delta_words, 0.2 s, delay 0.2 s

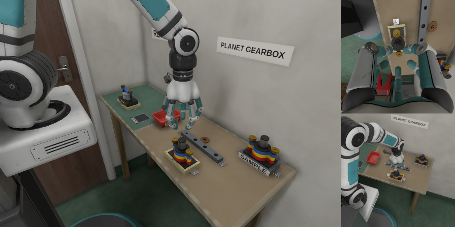R 31 332 521, 0 100 0, 91 0 -42, 49, tips 0 -33 146, 31 -10 146, 19 26 147, -19 26 146, -32 -10 147. Base. Camera 511, -1 50 86, 100 2 0

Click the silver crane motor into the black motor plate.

done
